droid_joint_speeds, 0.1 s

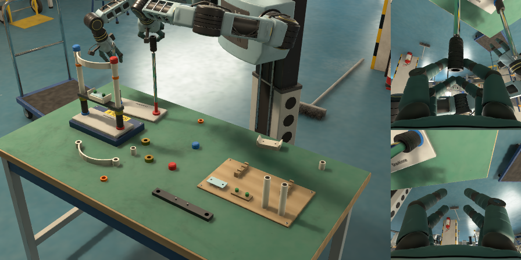R joints 95 61 -119 68 97 -91 78, 434 -495 908, -37 -10 -92, 29 -96 -1, 29, tips 18 -23 131, 19 23 131, -19 23 131, -19 -22 131. L joints 106 -4 -99 74 -35 60 30, 352 -223 1108, -39 -56 -73, 83 -56 -1, 19, tips 19 17 130, 19 -18 131, -19 -5 127, -19 6 127. Torso joints 728. Base. Camera 1067 1460 1787, -40 -75 -52, -88 47 0

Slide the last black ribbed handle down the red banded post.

[0.00, 0.00, 0.00, 0.00, 0.00, 0.00, 0.00, 0.74, 0.000, 0.000, 0.000, 0.000, 0.000, 0.000, 0.000, 0.000, 0.000, 0.000, 0.000, 0.000, -0.04, 0.01, -0.03, 0.03, -0.02, -0.04, -0.02, 0.96, 0.000, 0.000, 0.000, 0.000, 0.000, 0.000, 0.000, 0.000, 0.000, 0.000, 0.000, 0.000, 0.000, 0.000, 0.000, 0.00]
